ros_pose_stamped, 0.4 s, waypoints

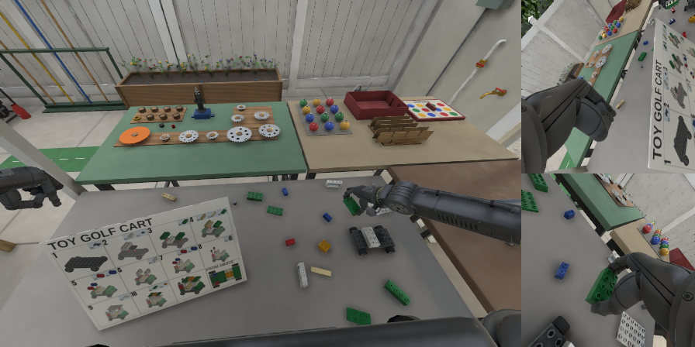R 463 -372 845, -1 0 -100, 97 23 -1, 57, tips 13 6 105, 20 75 106, 6 75 105, -9 36 47, -18 35 42. L 375 419 1093, 0 0 -100, -82 58 0, 0, tips 18 -37 67, 15 -40 105, 5 -37 63, -8 -34 56, -19 -32 50. Base. Head -4 49. Camera 130 -6 1433, 66 -5 -75, -7 -100 0
right_pose: {position: {x: 0.4626, y: -0.3716, z: 0.8453}, orientation: {x: -0.619, y: -0.785, z: 0.005, w: 0.004}}
right_gripper: {position: 0.0574}
right_thumb: {thumb_x: 0.0127, thumb_y: 0.0055, thumb_z: 0.1048}
right_index: {index_x: 0.0205, index_y: 0.0755, index_z: 0.1056}
right_middle: {middle_x: 0.0055, middle_y: 0.0755, middle_z: 0.1051}
right_ring: {ring_x: -0.0086, ring_y: 0.0355, ring_z: 0.0468}
right_little: {little_x: -0.0184, little_y: 0.0347, little_z: 0.0425}
left_pose: {position: {x: 0.3750, y: 0.4195, z: 1.0933}, orientation: {x: -0.460, y: 0.888, z: 0.001, w: 0.002}}
left_gripper: {position: 0.0000}
left_thumb: {thumb_x: 0.0179, thumb_y: -0.0373, thumb_z: 0.0673}
left_index: {index_x: 0.0148, index_y: -0.0401, index_z: 0.1046}
left_middle: {middle_x: 0.0049, middle_y: -0.0368, middle_z: 0.0627}
left_ring: {ring_x: -0.0085, ring_y: -0.0337, ring_z: 0.0559}
left_little: {little_x: -0.0189, little_y: -0.0323, little_z: 0.0499}
base: {forward: 0.0000, left: 0.0000, turn_left: 0.000}
head: {pan: -0.074, tilt: 0.852}

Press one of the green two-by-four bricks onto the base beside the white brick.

right_pose: {position: {x: 0.3835, y: -0.3699, z: 0.8404}, orientation: {x: -0.688, y: -0.726, z: 0.007, w: 0.006}}
right_gripper: {position: 0.0425}
right_thumb: {thumb_x: 0.0156, thumb_y: 0.0435, thumb_z: 0.0956}
right_index: {index_x: 0.0189, index_y: 0.0558, index_z: 0.1045}
right_middle: {middle_x: 0.0052, middle_y: 0.0546, middle_z: 0.1011}
right_ring: {ring_x: -0.0091, ring_y: 0.0360, ring_z: 0.0463}
right_little: {little_x: -0.0181, little_y: 0.0347, little_z: 0.0424}
left_pose: {position: {x: 0.3752, y: 0.4197, z: 1.0931}, orientation: {x: -0.460, y: 0.888, z: 0.001, w: 0.002}}
left_thumb: {thumb_x: 0.0185, thumb_y: -0.0378, thumb_z: 0.0680}
left_index: {index_x: 0.0148, index_y: -0.0402, index_z: 0.1049}
left_middle: {middle_x: 0.0049, middle_y: -0.0364, middle_z: 0.0627}
left_ring: {ring_x: -0.0084, ring_y: -0.0338, ring_z: 0.0560}
left_little: {little_x: -0.0185, little_y: -0.0323, little_z: 0.0504}
